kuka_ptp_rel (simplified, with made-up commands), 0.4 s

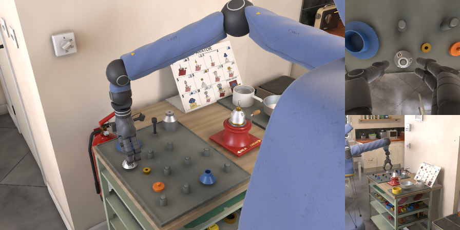R joints 102 -12 -114 76 -67 17 -6, 731 298 73, 0 0 -100, -100 -9 0, 66, tips 0 -45 177, 15 44 178, -15 44 178. Torso joints 664. Base. Camera -288 521 849, 80 -33 -51, -39 -92 -3

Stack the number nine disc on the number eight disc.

PTP_REL {A1 -2.28, A2 -0.46, A3 -1.27, A4 -1.23, A5 1.09, A6 -1.48, A7 -0.53}
GRIP(60.9)
SET_thumb({thumb_x 0.0, thumb_y 1.1, thumb_z 0.0})
SET_index({index_x 0.0, index_y -1.2, index_z 0.0})
SET_middle({middle_x 0.0, middle_y -1.1, middle_z 0.0})
